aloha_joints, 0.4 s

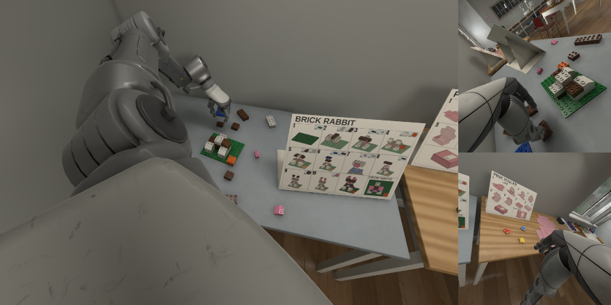R joints 23 47 -4 126 40 -100 34, 589 -381 355, 0 0 -100, 100 -2 0, 104, tips 9 -10 133, 25 112 135, 7 113 135, -11 113 131. L joints 38 78 -105 53 5 57 44, 450 640 73, -1 0 -100, -45 89 0, 25, tips 14 -22 134, 17 -80 136, 6 -47 80, -11 -44 71. Torso joints 830. Base. Head 55 55. Camera 96 61 767, 33 47 -82, 82 -57 0
[0.669, 1.363, -1.827, 0.928, 0.083, 0.998, 0.766, 0.24, 0.014, -0.022, 0.134, 0.017, -0.080, 0.136, 0.006, -0.047, 0.080, -0.011, -0.044, 0.071, 0.398, 0.812, -0.063, 2.192, 0.704, -1.740, 0.592, 1.00, 0.009, -0.010, 0.133, 0.025, 0.112, 0.135, 0.007, 0.113, 0.135, -0.011, 0.113, 0.131, 0.830, 0.000, 0.000, 0.000, 0.959, 0.961]

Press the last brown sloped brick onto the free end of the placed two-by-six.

[0.634, 1.350, -1.821, 0.937, 0.226, 0.889, 0.814, 0.24, 0.014, -0.022, 0.134, 0.016, -0.080, 0.136, 0.006, -0.048, 0.080, -0.011, -0.044, 0.072, 0.402, 0.813, -0.061, 2.192, 0.707, -1.745, 0.593, 1.00, 0.009, -0.010, 0.133, 0.025, 0.112, 0.135, 0.007, 0.113, 0.135, -0.011, 0.113, 0.131, 0.828, 0.000, 0.000, 0.000, 0.958, 0.961]
